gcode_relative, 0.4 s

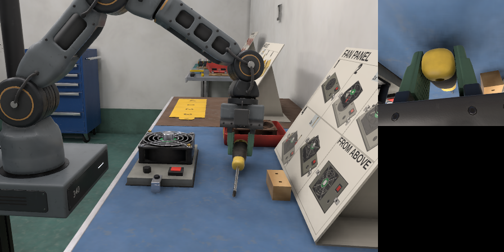R 557 -1 37, -3 -20 -98, 99 -11 -1, 32. Base. Camera 503 -768 288, -8 97 -25, 100 9 1

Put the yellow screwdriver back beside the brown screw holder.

G91 G1 X-0.2 Y4.8 Z-13.7 A6.6 B-0.6 C0.0 S29.3
